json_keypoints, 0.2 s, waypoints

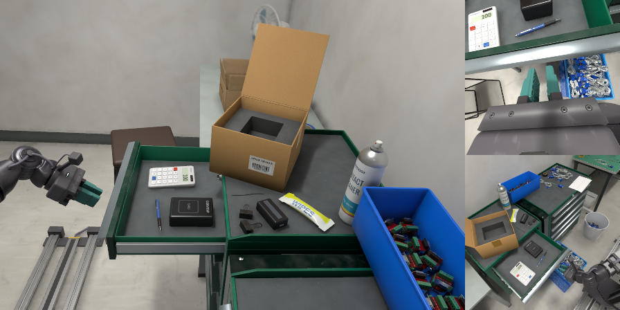R 357 411 70, 82 0 -57, 1 -100 0, 16. Camera 617 -316 690, 11 83 -54, 99 -7 9
{"arm": {"points": [258.2, 410.9, 138.1, 356.6, 429.5, 69.6, 356.9, 393.4, 69.7]}}

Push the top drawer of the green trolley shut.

{"arm": {"points": [267.5, 411.1, 138.3, 365.8, 429.7, 69.6, 366.1, 393.7, 69.8]}}
